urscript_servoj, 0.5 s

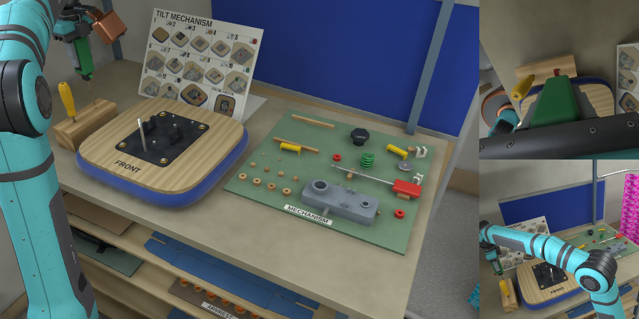R joints 5 10 80 0 90 128, 761 -61 232, 0 0 -100, 73 -68 0, 42. Base. Camera -415 -235 739, 76 -18 -63, -25 -97 -1
servoj([0.0881, 0.1786, 1.3968, 0.0017, 1.5626, 2.2345])
rq_move(158)
set_base([0.000, 0.000, 0.0000])

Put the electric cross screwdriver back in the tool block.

servoj([0.0864, 0.1752, 1.4686, 0.0016, 1.4942, 2.2358])
rq_move(181)
set_base([0.000, 0.000, 0.0005])
